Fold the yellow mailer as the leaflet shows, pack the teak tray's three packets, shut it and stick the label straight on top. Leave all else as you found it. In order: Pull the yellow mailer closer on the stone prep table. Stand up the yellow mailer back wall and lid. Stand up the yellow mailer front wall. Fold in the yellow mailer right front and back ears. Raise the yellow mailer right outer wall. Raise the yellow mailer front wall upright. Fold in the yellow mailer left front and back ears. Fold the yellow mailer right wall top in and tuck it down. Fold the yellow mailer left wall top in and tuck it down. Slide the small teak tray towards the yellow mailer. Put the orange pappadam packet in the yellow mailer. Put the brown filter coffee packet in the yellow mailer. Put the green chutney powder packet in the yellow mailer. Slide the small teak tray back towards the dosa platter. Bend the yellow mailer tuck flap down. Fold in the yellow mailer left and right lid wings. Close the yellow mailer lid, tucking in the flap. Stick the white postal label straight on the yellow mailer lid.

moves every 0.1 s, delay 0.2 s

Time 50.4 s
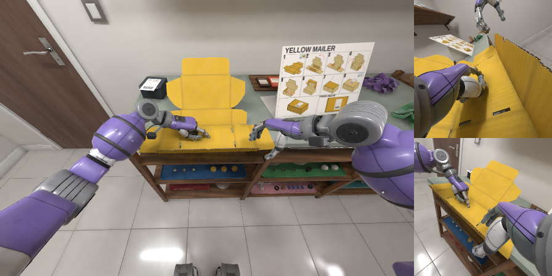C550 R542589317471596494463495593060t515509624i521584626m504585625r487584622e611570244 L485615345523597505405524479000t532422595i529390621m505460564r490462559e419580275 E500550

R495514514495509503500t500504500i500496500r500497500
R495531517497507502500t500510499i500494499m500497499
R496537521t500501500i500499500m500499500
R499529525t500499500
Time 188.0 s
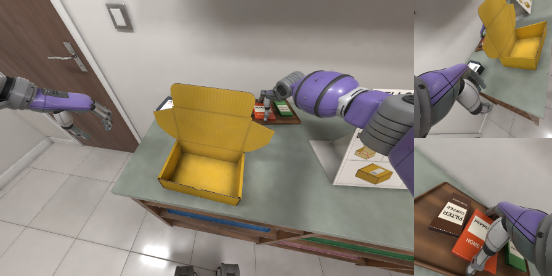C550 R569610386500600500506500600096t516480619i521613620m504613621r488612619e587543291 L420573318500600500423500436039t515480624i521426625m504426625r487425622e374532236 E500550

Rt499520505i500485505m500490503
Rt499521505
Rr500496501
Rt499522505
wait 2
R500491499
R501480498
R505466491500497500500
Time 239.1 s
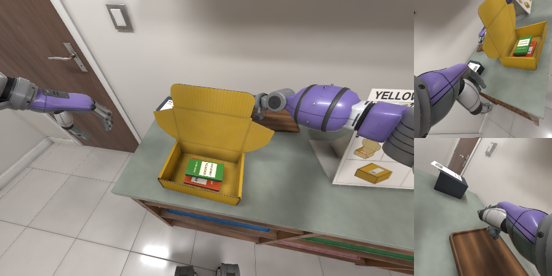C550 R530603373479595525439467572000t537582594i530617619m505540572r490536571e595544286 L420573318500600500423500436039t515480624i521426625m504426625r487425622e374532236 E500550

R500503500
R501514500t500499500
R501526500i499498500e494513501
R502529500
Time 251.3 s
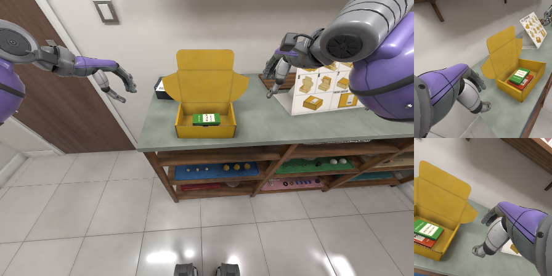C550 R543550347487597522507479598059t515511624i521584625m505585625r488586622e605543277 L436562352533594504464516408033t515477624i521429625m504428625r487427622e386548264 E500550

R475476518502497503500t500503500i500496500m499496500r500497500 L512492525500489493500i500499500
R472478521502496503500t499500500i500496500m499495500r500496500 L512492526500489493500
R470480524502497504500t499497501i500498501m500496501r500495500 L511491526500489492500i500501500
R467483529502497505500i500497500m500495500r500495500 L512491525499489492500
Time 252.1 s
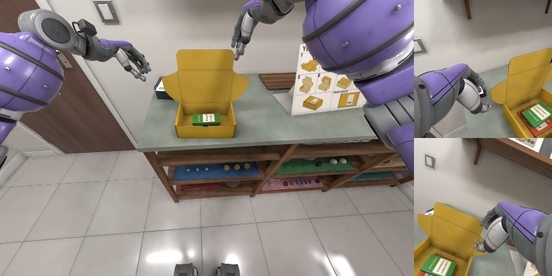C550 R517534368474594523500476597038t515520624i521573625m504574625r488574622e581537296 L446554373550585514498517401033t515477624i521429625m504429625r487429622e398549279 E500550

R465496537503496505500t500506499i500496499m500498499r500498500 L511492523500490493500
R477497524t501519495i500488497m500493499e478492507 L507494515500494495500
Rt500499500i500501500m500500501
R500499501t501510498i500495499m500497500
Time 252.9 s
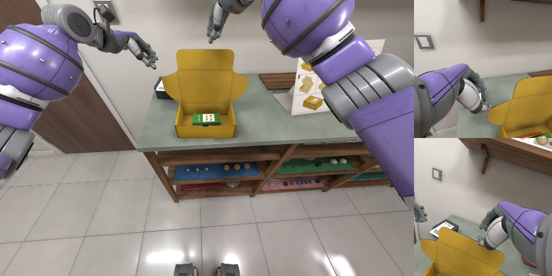C550 R503532383467591525497473596027t515527624i521569625m504570625r488571622e567533301 L451551382556580520512516402032t515477624i521430625m504429625r487429622e404548284 E500550

R500500501t500499500
hold
hold
L500501500
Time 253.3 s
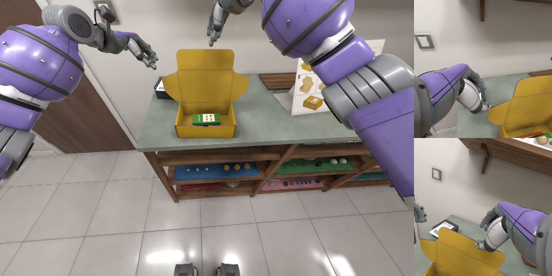C550 R503532383467591525497473596032t515523624i521570625m504570625r488571622e567533301 L451551382556580520512516402032t515477624i521430625m504429625r487429622e404549284 E500550

hold
R498506500t501502500i500498500m500499500r499498500
R494517500t501512498i500493499m500496499
R490527500t500504500i500496500m500496500r500496500
R489529501t501509498i500494499m500497499 L500500500
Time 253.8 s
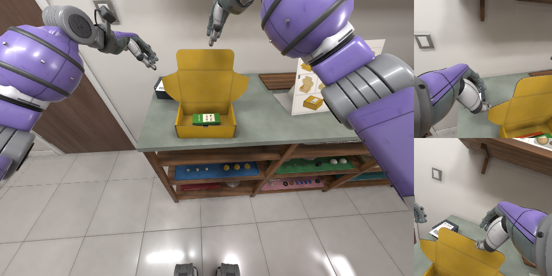C550 R503534383467591525497473596030t515524624i521569625m504570625r487570622e566535301 L451551382556580520512516402032t515477624i521430625m504429625r487429622e404549284 E500550

R491523501t500497501i500501500m500499500
R496512500
hold
R501500500
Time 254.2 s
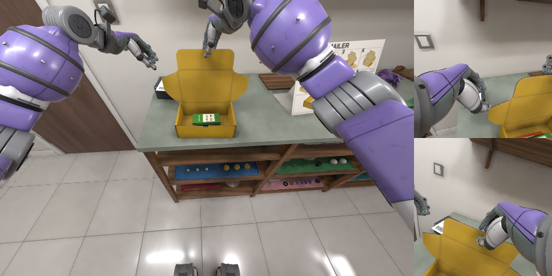C550 R499544383467591525497473596019t516531623i521565625m504566625r488567622e565540301 L451551382556580520512516402032t515477624i521430625m504429625r487429622e404549284 E500550

Rt500504500i500497500m500496500r500495500
hold
Ri500496500m500496500r500494500
Rt500503500i500496500m500496500r500494500
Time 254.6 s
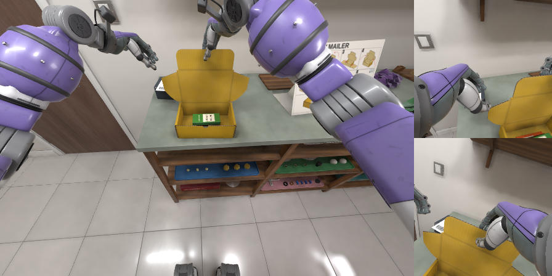C550 R499544383467591525497473596019t515530624i521565625m504564625r488564622e565540301 L451551382556580520512516402032t515477624i521430625m504429625r487429622e404549284 E500550

Rt500503500m500496500r500494500
Ri500496500m500496500r500494500
Rt499503500i500496500m500496500r500494500
Rt499503500i500496500m500496500r500495500
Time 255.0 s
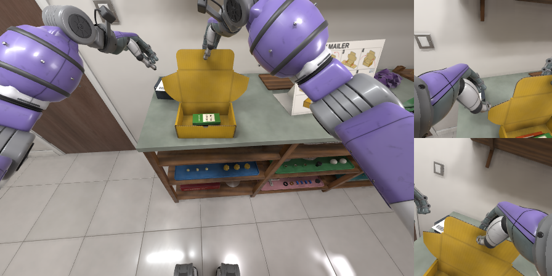C550 R499544383467591525497473596011t516534624i521560625m504559625r488557622e565540301 L451551382556580520512516402032t515477624i521430625m504429625r487429622e404549284 E500550

Rt500504500i500496500m500496500
Rt500504500i500496500m500496500
Rt500504500i500496500m500496500
Rt500499500i500495500
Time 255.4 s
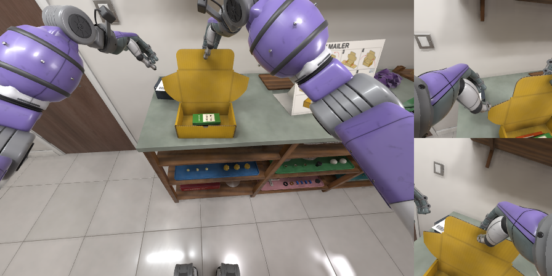C550 R499544383467591525497473596003t515537624i521555625m504554625r488551622e565540301 L451551382556580520512516402032t515477624i521430625m504429625r487429622e404549284 E500550

Rt502515495i500492497m500497498r500498499
Rt504530486i499485492m501494496
Rt506540477i498480488m501491494
Rt505537478i498479488m501490494r501494497
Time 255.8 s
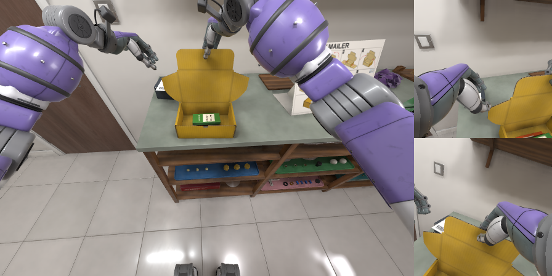C550 R499544383467591525497473596000t515538624i521553626m504552625r488551622e565540301 L451551382556580520512516402032t515477624i521430625m504429625r487429622e404549284 E500550

R500499499504501500500t505536479i497477488m501488494r501493497
R500500496511503500500
R500501493516504501500
R499502492519504501500t503536479
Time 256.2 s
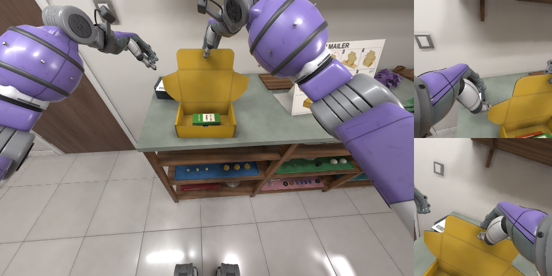C550 R499544383468590528498470595000t516541623i521554625m507552625r487550622e567542300 L451551382556580520512516402032t515477624i521430625m504429625r487429622e404549284 E500550

R499502492519503501500
R499503491519501500500
R500504489519499500500e514521488
R500505487519498500500m496487492r501494497
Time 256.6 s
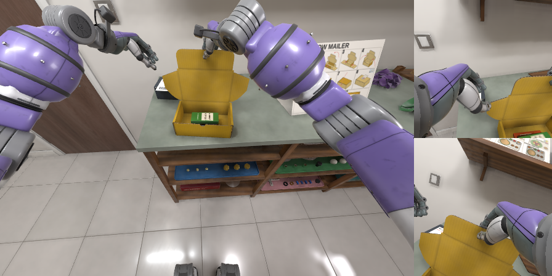C550 R499545381469580552502446584000t517541623i522554625m509552625r487549621e572552296 L451551382556580520512516402032t515477624i521430625m504429625r487429622e404549284 E500550

R500506487519498500500
R500507489519499500500
R500509490519499499500
R501513489519497497500i497475487
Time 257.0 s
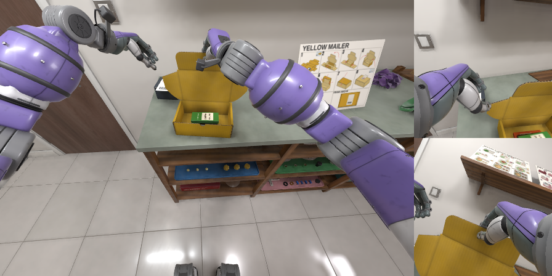C550 R499546376468564570500426567000t517541623i522555626m509552625r487548621e577561290 L451551382556580520512516402032t515477624i521430625m504429625r487429622e404549284 E500550

R501517489516495495500
R501520490512494492500e512514484
R501524493510495490500t502534480i497474486m497486492e511510486
R501528496511496489500
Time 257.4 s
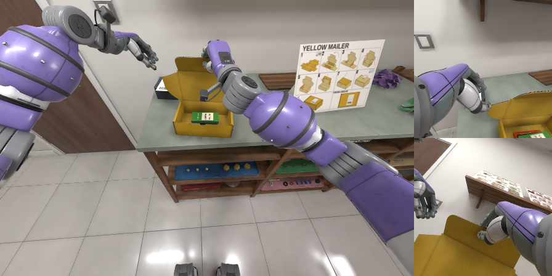C550 R499548372466546582493412547000t518542623i522555626m509552625r487548621e580570284 L451551382556580520512516402032t515477624i521430625m504429625r487429622e404549285 E500550

R502530500511498489500
R502529502513500489500t501533481i497473486m503491496
R502525503514501492500
R503522504515501496500e482530481
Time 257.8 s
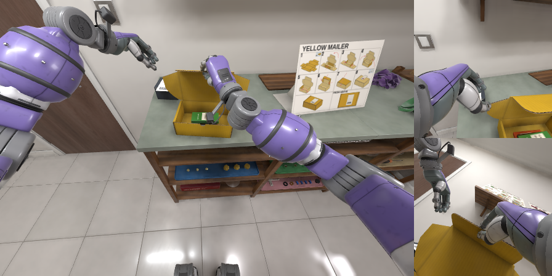C550 R499556369468537587477408530000t517542623i522554625m501551624r487548620e581577278 L451552382556580520512516402032t515477624i521430625m504429625r487429622e404549285 E500550

R503520505515501499500t501535480i497475487m500488493e483522487
R503521507515501500500
R502518506514500500500
R502513504m504490495
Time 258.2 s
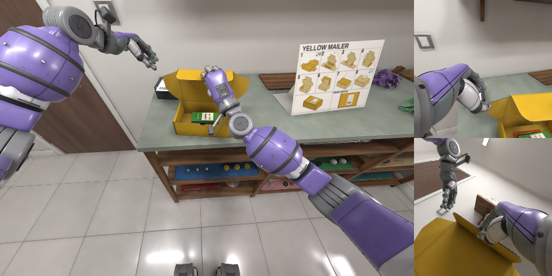C550 R499561369470516594472404508000t517541624i522555625m502552625r487548621e575585273 L451551382556580520512516402032t515477624i521430625m504429625r487429622e404549285 E500550

R502509503501500500500
hold
Rt500535480m501487493
hold
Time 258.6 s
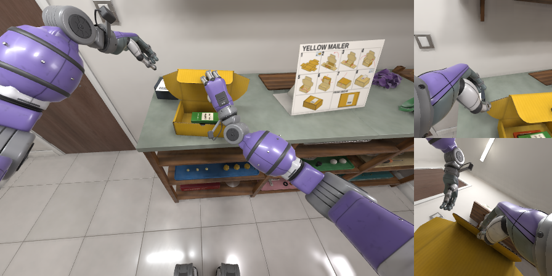C550 R499562370469505595473404496000t517541624i522554625m504553625r487548621e575584274 L451551382556580520512516402032t515477624i521430625m504429625r487429622e404549285 E500550

hold
R503502504489501501500t500531484i497478489m502489494r501496498
R503496503482501501500t499514495i499490496m501496498r501498499
R503493501480500502500t500500499i500501500m500501500r500501500
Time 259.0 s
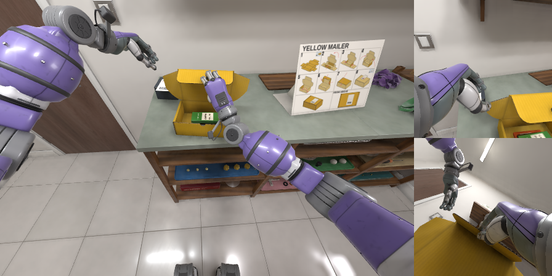C550 R498562370469505595473404497000t517541624i522554625m503552625r487548621e574584274 L451551382556580520512516402032t515477624i521430625m504429625r487429622e404549285 E500550

R502491500483500502500t500499500
R502490501484500502500t500500499
R502489502482500502500i500500499m500500499r500500499
R502489501481500502500t499499500i500501500m500502500r500502500
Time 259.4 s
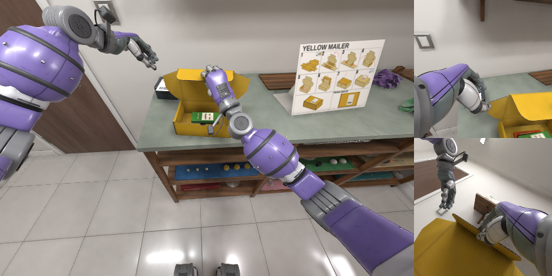C550 R499559369469527591476405520002t517539624i522557626m503554625r487550621e575584273 L451551382556580520512516402032t515477624i521430625m504429625r487429622e404549284 E500550

R502488500483500502500t499492501i500507500m500510500r500512500
R502488500485500502500t499493501i499505500m500508500r499512501
R501487500486501503500t499491500i499509499m501509500r501511500
R502486497487501503500t499497500i498504499m501502500r501504500
